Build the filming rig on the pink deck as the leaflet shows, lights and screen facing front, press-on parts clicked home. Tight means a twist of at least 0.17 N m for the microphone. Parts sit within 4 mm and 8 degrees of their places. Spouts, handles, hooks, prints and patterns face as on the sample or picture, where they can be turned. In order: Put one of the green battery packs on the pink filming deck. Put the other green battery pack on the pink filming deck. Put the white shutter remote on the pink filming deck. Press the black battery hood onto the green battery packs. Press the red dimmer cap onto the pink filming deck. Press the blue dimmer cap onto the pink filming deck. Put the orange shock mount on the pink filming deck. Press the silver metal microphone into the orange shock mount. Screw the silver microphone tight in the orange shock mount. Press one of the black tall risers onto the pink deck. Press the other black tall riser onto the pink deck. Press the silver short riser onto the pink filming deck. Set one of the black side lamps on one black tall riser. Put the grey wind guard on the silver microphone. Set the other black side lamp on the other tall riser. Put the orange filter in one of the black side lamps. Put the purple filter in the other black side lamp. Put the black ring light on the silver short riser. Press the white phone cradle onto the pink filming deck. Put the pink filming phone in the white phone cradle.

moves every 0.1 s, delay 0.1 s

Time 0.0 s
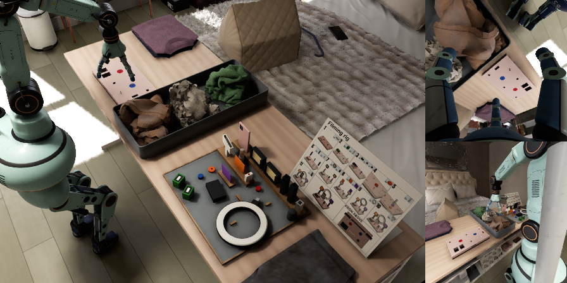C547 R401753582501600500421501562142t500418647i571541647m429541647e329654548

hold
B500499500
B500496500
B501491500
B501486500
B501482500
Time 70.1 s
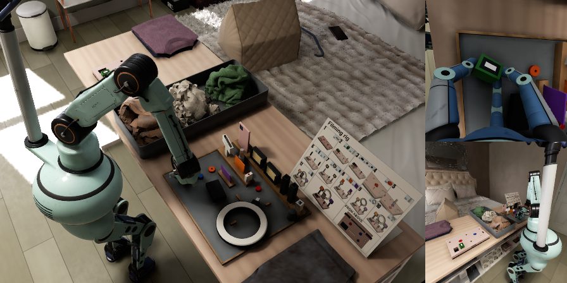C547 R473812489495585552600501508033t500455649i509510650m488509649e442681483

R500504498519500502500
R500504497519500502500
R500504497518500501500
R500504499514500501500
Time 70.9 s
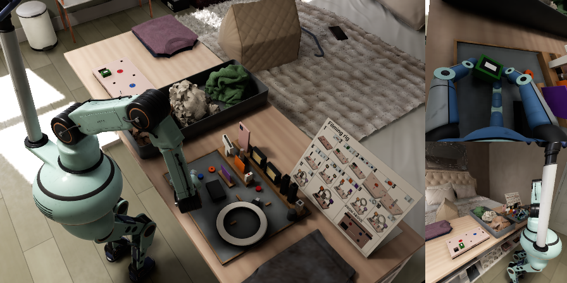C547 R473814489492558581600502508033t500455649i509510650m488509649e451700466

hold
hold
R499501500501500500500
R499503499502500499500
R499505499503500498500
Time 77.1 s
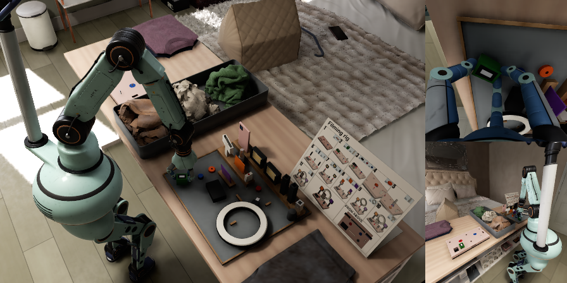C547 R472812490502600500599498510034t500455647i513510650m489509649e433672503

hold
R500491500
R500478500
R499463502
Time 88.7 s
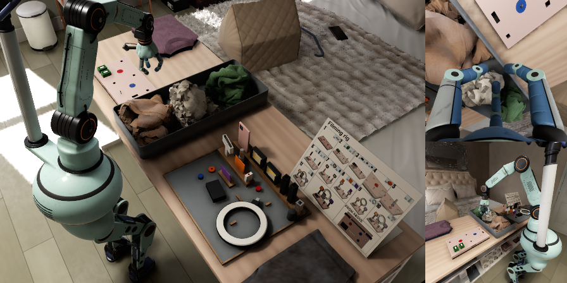C547 R431770608502600509553492585034t500475646i521512647m478512647e398663536

R540497463499494500500
R539499463499494499500
R539500462499494499500
R539501462499495499500
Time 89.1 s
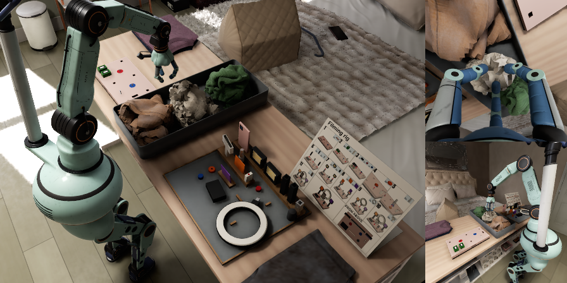C547 R449769592501600508545492589034t500475646i521512647m478512647e401661530

R538502462499495499500
R537503461499494499500
R537504460499494499500
R536506460499494500500
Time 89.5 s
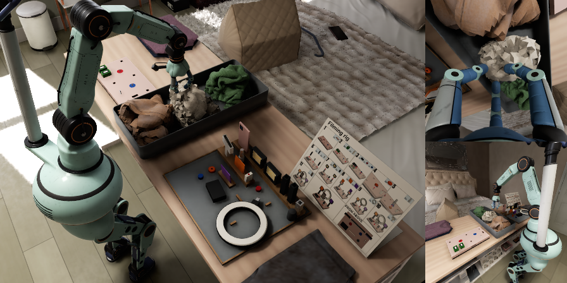C547 R467770572501600507536493593034t500475646i521512647m478512647e408662525

R536507459498494500500
R535508459498494499500
R534509459499494499500
R533510459499495499500
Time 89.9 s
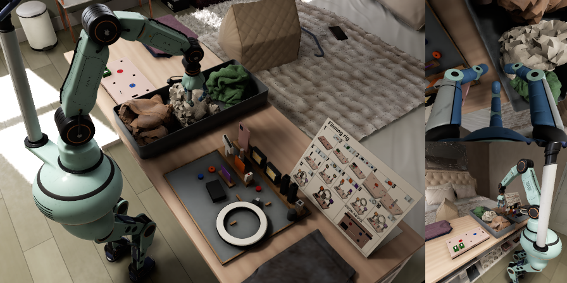C547 R481773557500600506528494596034t500475646i521512647m478512647e414664523

R533511458498495499500
R532511458498494499500
R533511459499494499500
R533510459499495499500
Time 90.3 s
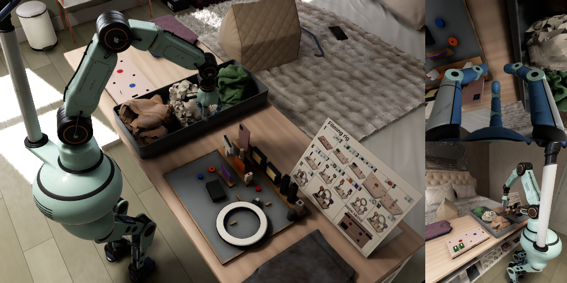C547 R495777538500600505520496598034t500475646i521512647m478512647e424668519

R533510458498494499500
R532511459498494499500
R533511459499495499500
R533511458499495500500
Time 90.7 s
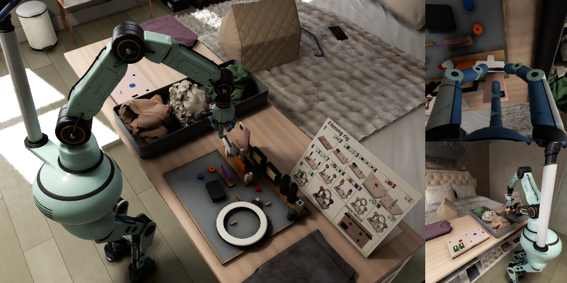C547 R509782520500600503511497599034t500475646i521512647m478512647e435675514

R533511457499494500500
R533511458499494499500
R532513460499494499500
R527521465498495499500
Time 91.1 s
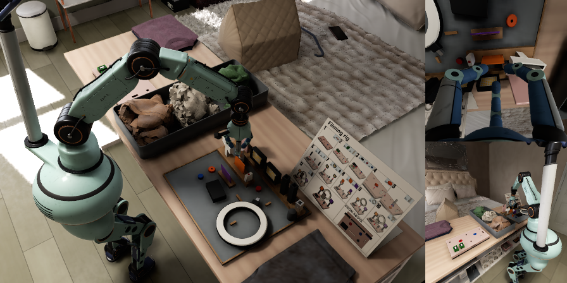C547 R524786502499600502502498600034t500475646i521512647m478512647e447685505

R522530471498496499500
R513530484
R505524493
R501514499
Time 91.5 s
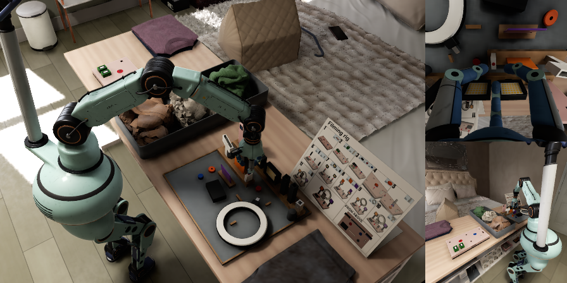C547 R533797489499600500497500600034t500475646i521512647m478512647e456697499

hold
hold
hold
hold
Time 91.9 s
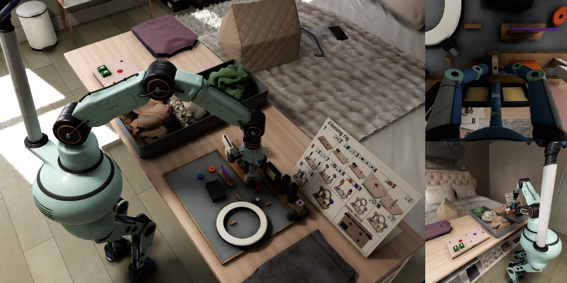C547 R533801489500600500497500600034t500475646i521512647m478512647e457699499

R500508499
R499516499500499500500
R499520499
R499518500
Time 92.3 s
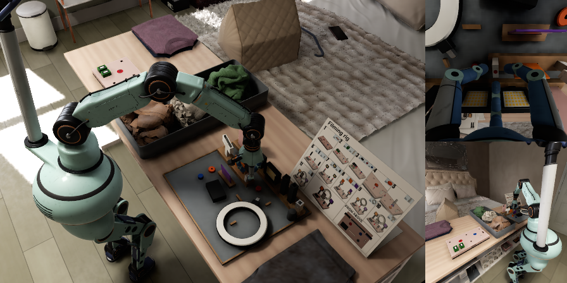C547 R533805489500600500496500600034t500475646i521512647m478512647e458700499

R500511500
hold
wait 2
Rt500505500i495497500m505498500
hold
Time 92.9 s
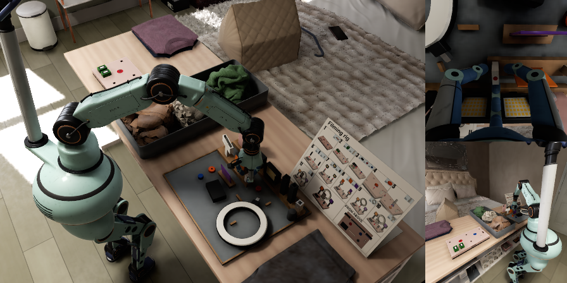C547 R533809489500600500496500600034t500475646i521512647m478512647e459702499

Rt500505500m505498500
Rt500505500i495497500m505497500
Rt500505500i495497500m500499500
Rt500505500i495497500
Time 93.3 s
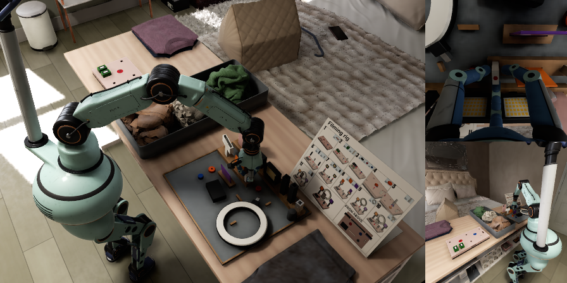C547 R533809489500600500496500600023t500481646i517509647m482511647e459702499

Rt500505500i495497499
Rt500503500i495497500
Rt500502499i496498498m505498498
Rt500506497i491494495m512494495
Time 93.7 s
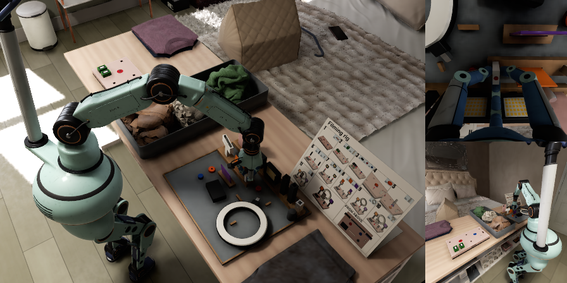C547 R533809489500600500496500600018t500485647i512507647m481511647e459702499

Rt500509495i488493492m514492493
Ri489493493m512493494
R500495500
R500485500t500509495
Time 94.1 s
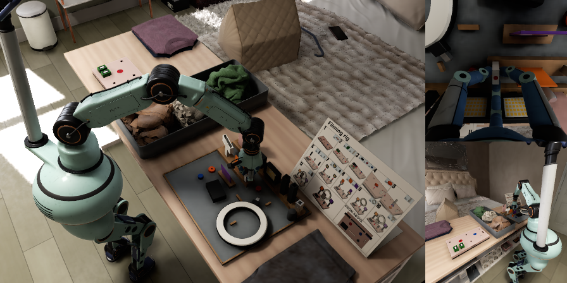C547 R533809489500600500496500600014t500486646i511506646m484509646e459702499

R499471501i489493493m511493494
R496458504i488493493m512493494
R490453510t500510496
R483455518500500500500t500511495i487492492m513492493
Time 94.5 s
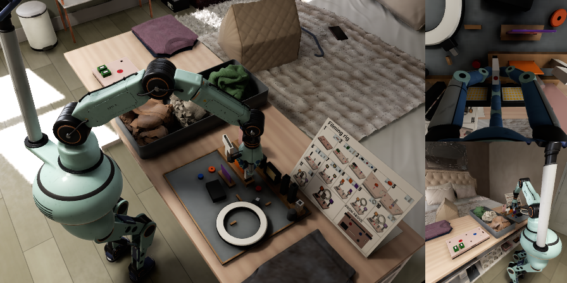C547 R533798489500600500496500600014t500486646i511506646m484509646e456696500

R476461527m514492493
R470471533t500512494i485491491m515491492
R466478537500499500500
R465482538
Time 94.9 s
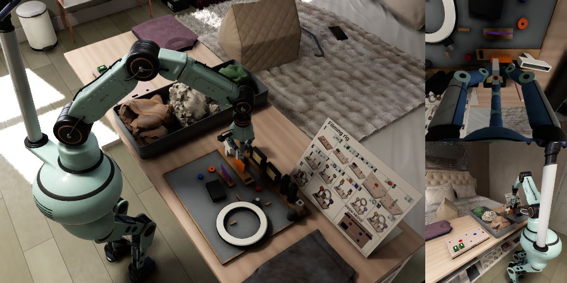C547 R523781500501600500496500600014t500486646i511506646m484509646e444681505

R464482538
R464483538
R464483538
R465483539501499501500
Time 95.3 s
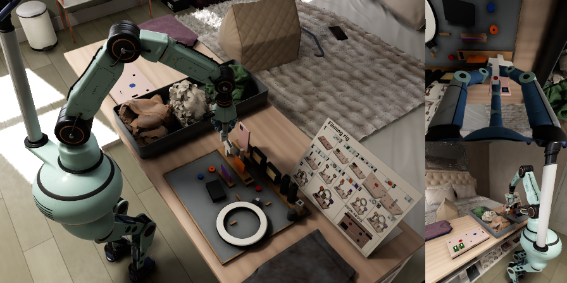C547 R507773517502600500495500600014t500486646i511506646m484509646e430670512

R464484539
R464486539
R463488539
R463489539
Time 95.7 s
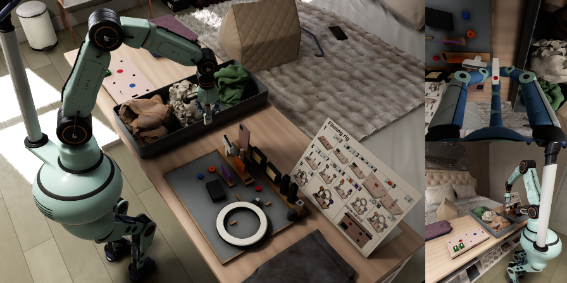C547 R492766534502600500494500600014t500486646i511506646m484509646e416663517

R462491538500499501500i486490490m514491492
R461493539
R461494539
R462496538
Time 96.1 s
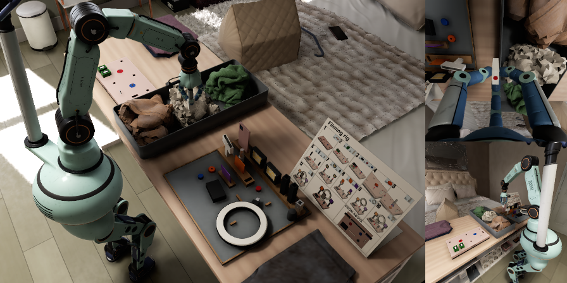C547 R475763550501600500493500600014t500486646i511506646m484509646e405659519

R461498538501499501500
R461500537
R460501538
R459503538
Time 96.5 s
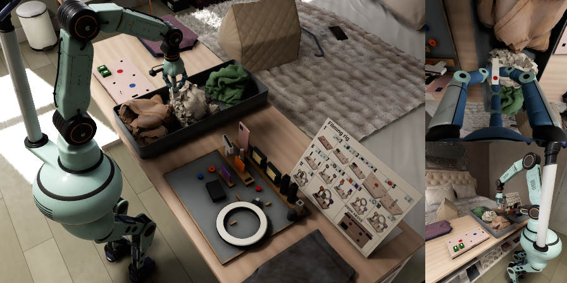C547 R458761567501600500493500600014t500486646i511506646m484509646e398657519

R459505538501499501500
R460507537
R461509536
R460510537
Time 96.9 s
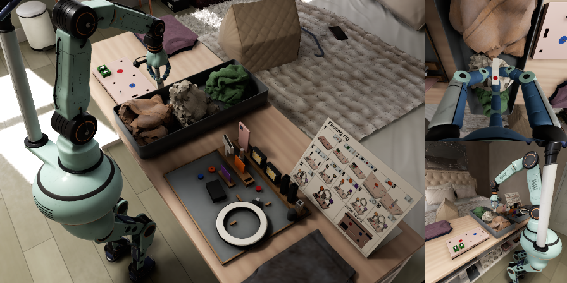C547 R440763583501600501492499600014t500486646i511506646m484509646e395658522

R460510537
R460510537501499501500
R461514536t500513493i487490491m513491493
R463521534
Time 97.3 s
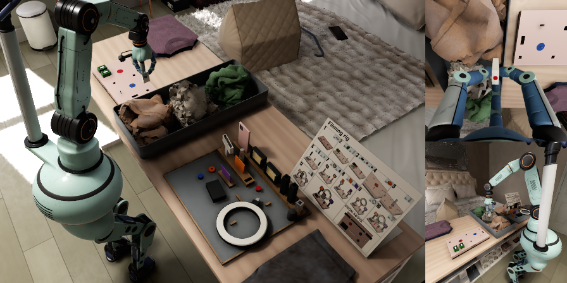C547 R423767599501600501491499600014t500486646i511506646m484509646e394660530

R467530530
R473538525
R480545519501499500500
R488550512
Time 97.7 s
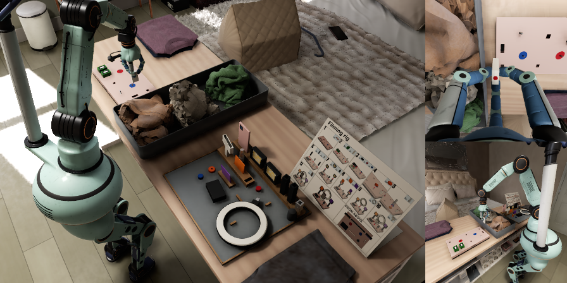C547 R408780612500600501491499600014t500486646i511506646m484508646e393666543

R494545505
R498535502
R500521500
R501509500
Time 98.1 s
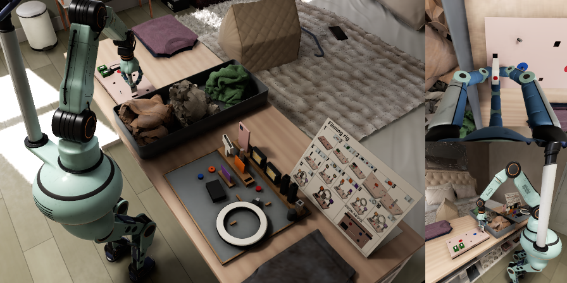C547 R405799615500600502490499599014t500486646i511506646m484508646e394674556

hold
hold
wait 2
R500501499
R501503500499499501500
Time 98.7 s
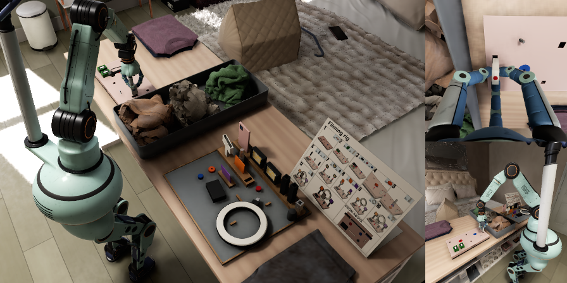C547 R405800616500600502490498599014t500486646i511506646m484508646e394675556

R501505500498499502500
R500506500498499502500
R500506500
R500506500
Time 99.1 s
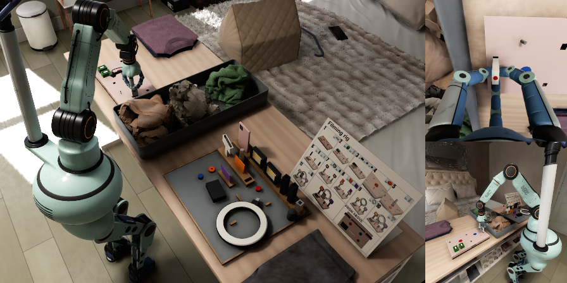C547 R405802615498600500489500599014t500486646i511506646m484508646e395676558

R500506500i487489491
R500505500
R500505500
R500506500
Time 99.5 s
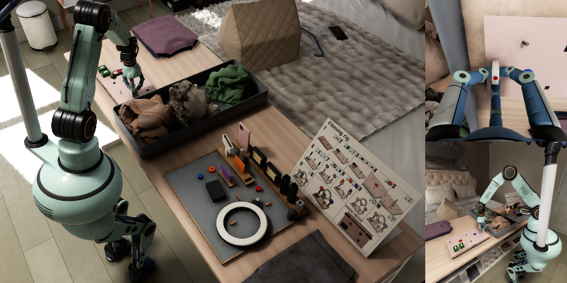C547 R405805615498600500488500599014t500486646i511506646m484508646e396677559

R500506500
R500506500
R500506500
R500505500
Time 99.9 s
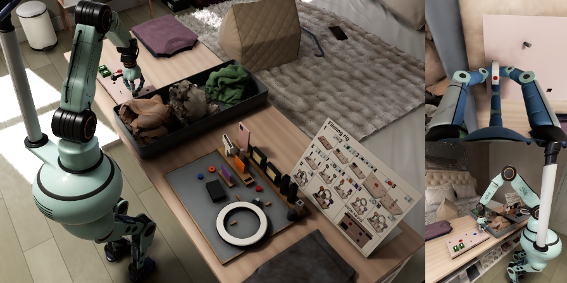C547 R405807615498600500488500599014t500486646i511506646m484508646e396679560

R500500500
hold
hold
hold
hold
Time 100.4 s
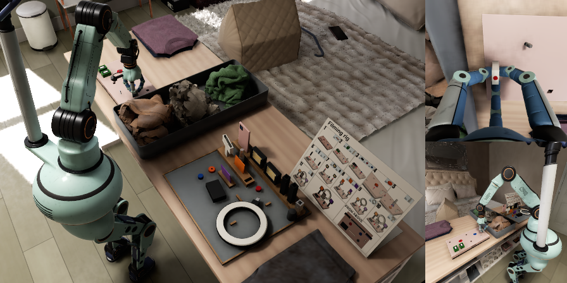C547 R405808615498600500488500599014t500485646i511506646m484509646e396679561

hold
Ri488490492m512492494
Rt500506497i494495497m506496498
Rt500499500i501500500m499500500
Rt500498500i502501500m498501500
Rt500496500i504502500m496502500
Rt500488500i513507500m490506500
Rt500475500i524514500m480512500
Rt500476500i523514500m482511500
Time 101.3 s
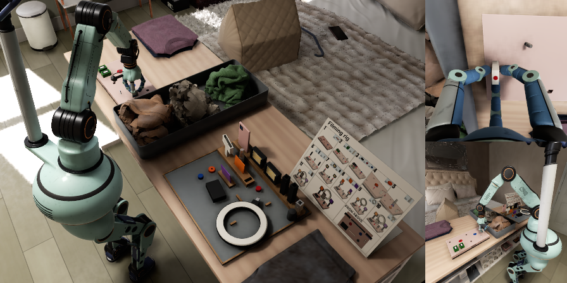C547 R405808615498600500488500599030t500477646i518510646m478512646e396679561

Rt500484500i515510500m488508500
hold
hold
R500494500
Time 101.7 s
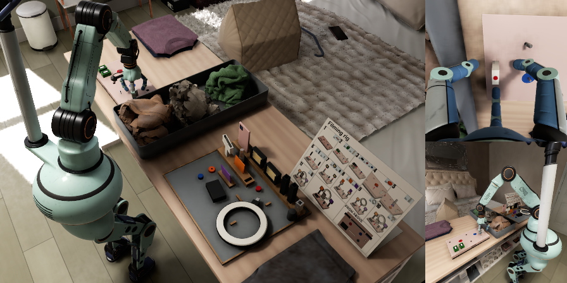C547 R405808615498600500488500599070t500457646i537522646m463522646e396679561

R500484500
R501470500
R501457499
R503450494499501500500
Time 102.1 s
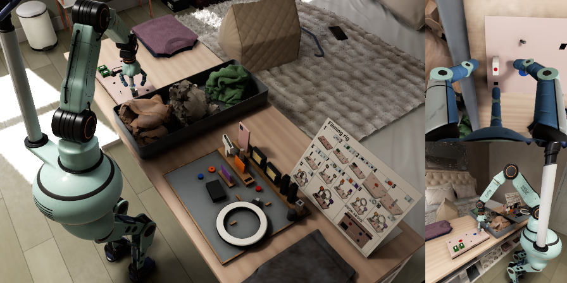C547 R405799615498600500489500599070t500457647i537522646m463522646e395676557

R507449487499502500500
R514455478500503500500
R521464468500505500500
R525476460499506500500
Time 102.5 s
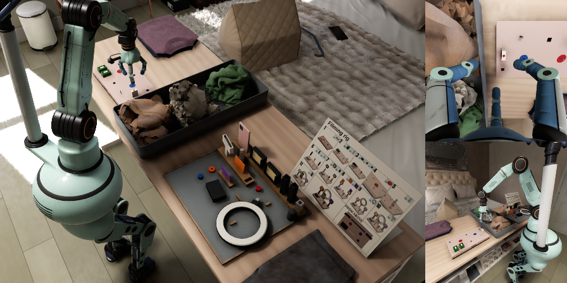C547 R410778608498600500492500600070t500457647i537522646m463522646e393665543

R527487456499507500500
R528494454499507499500
R529497454499507499500
R529499453499508499500
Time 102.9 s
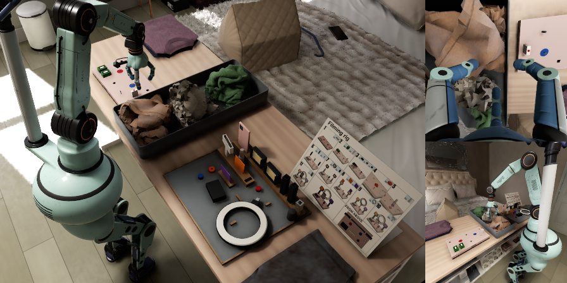C547 R421773589499600500503500600070t500457647i537522646m463522646e393659527

R529500453499508499500
R530502453499507500500
R530503454499507500500
R530504455499508499500
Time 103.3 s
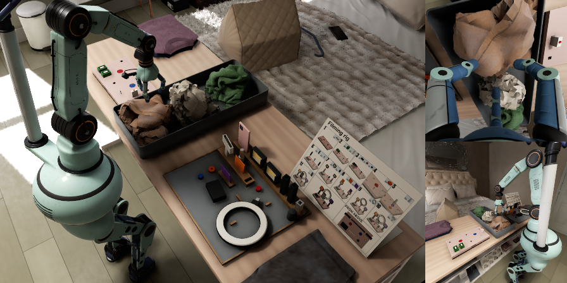C547 R435773566498600500515500599070t500457647i537522646m463522646e391655516

R531505455500508499500
R532507454499507499500
R532508455499507499500
R532510456499507499500
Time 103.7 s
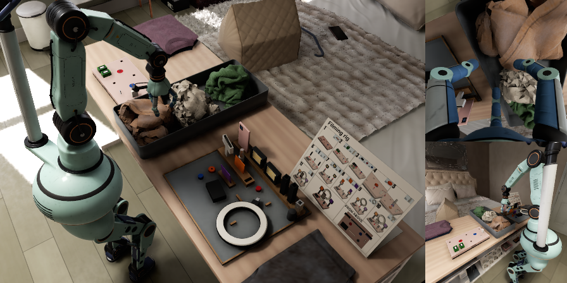C547 R447775548499600500525500597070t500457647i537522646m463522646e392655514

R532511456499507499500
R533513456499508499500
R533513457499508499500
R534515457499507499500
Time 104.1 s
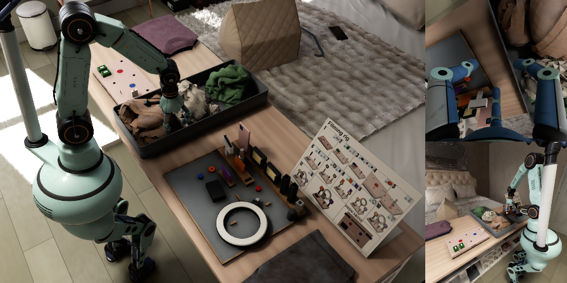C547 R460780530499600501536500593070t500457647i537522646m463522646e399657514

R534516458499507499500
R533518458499507499500
R533519458499507499500
R534519458499507499500
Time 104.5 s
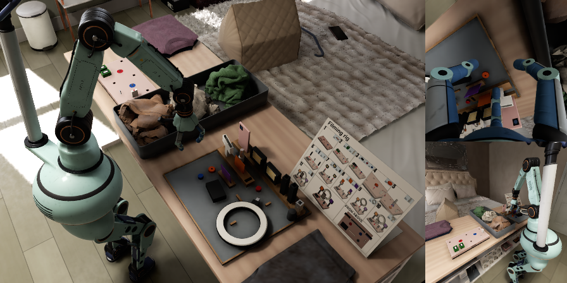C547 R474786511499600500545500589070t500457647i537522646m463522646e412661512

R535519458499507499500
R534519459499507499500
R533519460499507499500
R532521461499507499500
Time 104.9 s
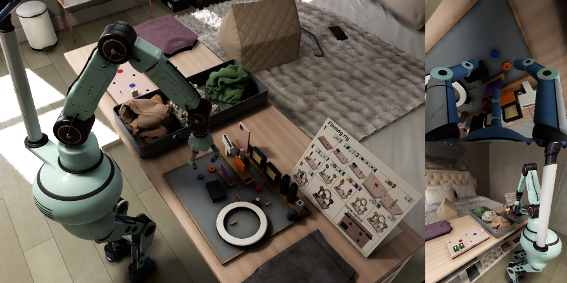C547 R489794493500600500554500584070t500457647i537522646m463522646e428668506

R531523462500506499500
R523524472500505499500
R512525485
R505518495
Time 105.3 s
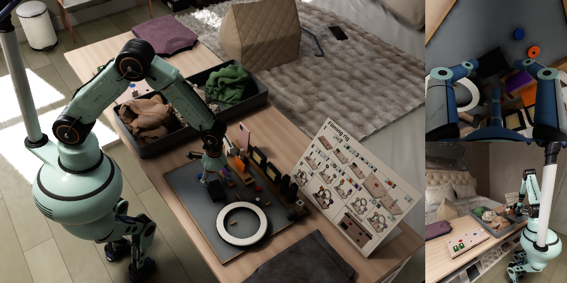C547 R500803480500600500561500579070t500457647i537522646m463522646e440678498

R501508499
R500502500
hold
hold
R499509499
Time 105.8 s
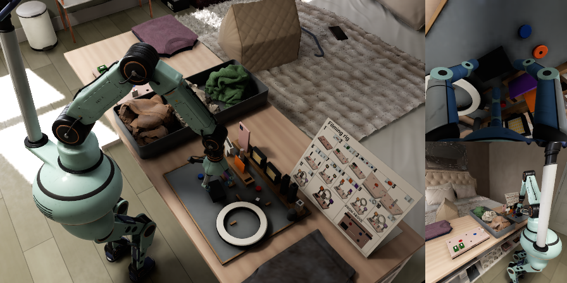C547 R500807479501600500561500579070t500457647i537522646m463522646e444681496

R498518498
R498521498
R499519499500500499500
R500512500
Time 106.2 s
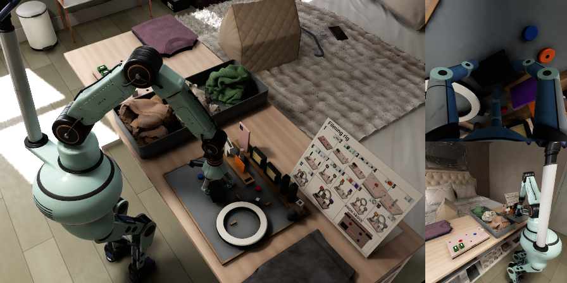C547 R500813478501600500561500579070t500457647i537522646m463522646e446684496

hold
hold
hold
Rt500505500i496497500m504498500
hold
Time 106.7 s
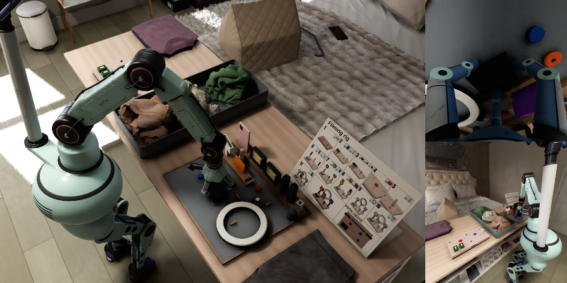C547 R500816478502600500561499579070t500457647i537522646m463522646e448685495

Rt500505500m504498500
Rt500505500i496498500m504498500
Rt500501500i499500500m500499500
Rt500508498i490494497m510494497
Rt500516495i479488493m520488493
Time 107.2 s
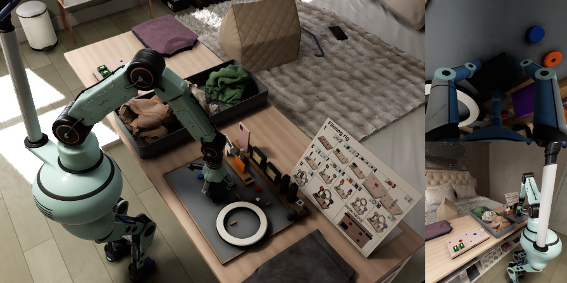C547 R500816478502600500561499579062t500462647i534520647m466520647e448685495

Rt500523492i472483488m528484488
R500494500m527484489
R500484500i475485489
R499471502
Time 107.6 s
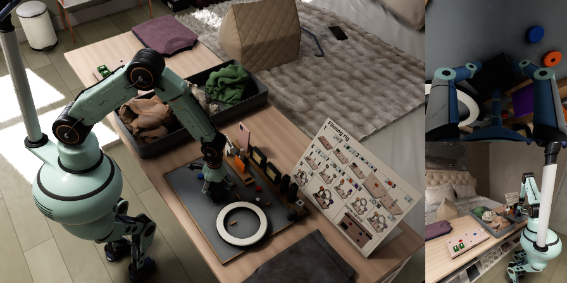C547 R500815478502600500561499579057t500464646i531518646m468519646e447685496

R498456504
R493450509
R487450517
R481457526500499501500
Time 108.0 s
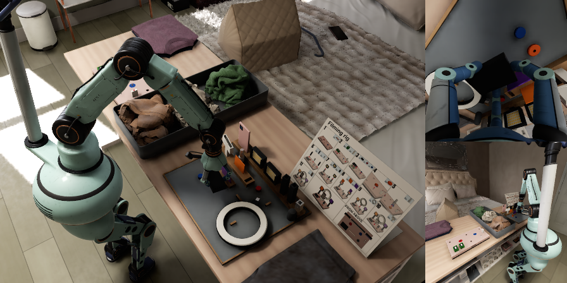C547 R498795481502600500561499579057t500464646i531518646m468519646e434672500

R476465534
R472476541500498501500
R470485544
R468490546501498501500
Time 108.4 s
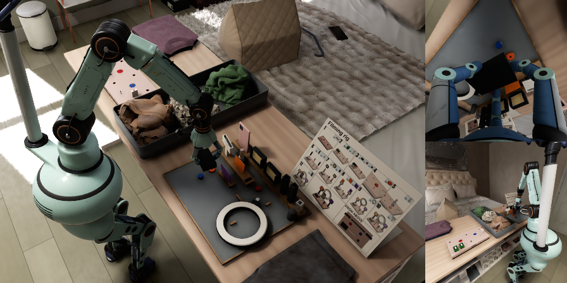C547 R489783494502600499560499580057t500464646i531518646m468519646e422665506

R468493545
R467493546500498501500
R467493546
R468493546501498500500i480490492m524481489
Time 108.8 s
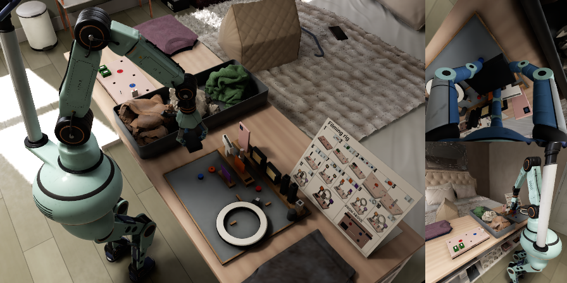C547 R475779514501600499558500582053t500464646i528515645m470520646e409659512

R468494546
R467494547501498501500
R467494546m523480489
R468494546501499501500
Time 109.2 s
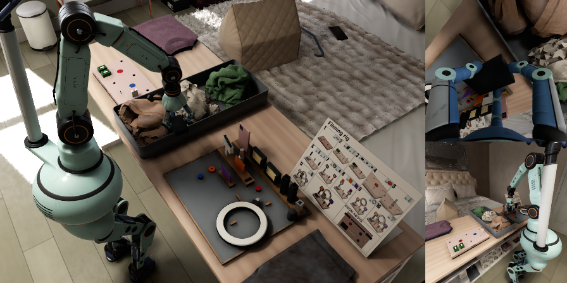C547 R460776534501600499556500583053t500464646i527515645m469520646e398656514

R467495546501498501500
R467497546501498501500
R466498546501498501500i482490493m523479489
R466498546
